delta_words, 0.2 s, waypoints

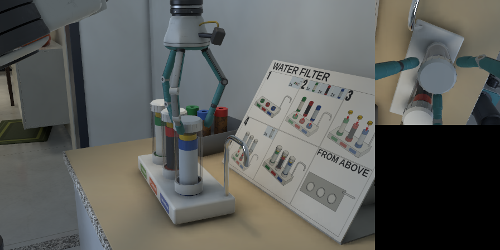R -2 223 753, 0 100 0, -98 0 -18, 63, tips 0 -38 200, 33 19 199, -33 19 199. Base. Camera 409, 0 29 96, 100 1 0

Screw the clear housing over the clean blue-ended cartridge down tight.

R right 0 cw 1 close 3t500503500i498499500m502499500 B500501500
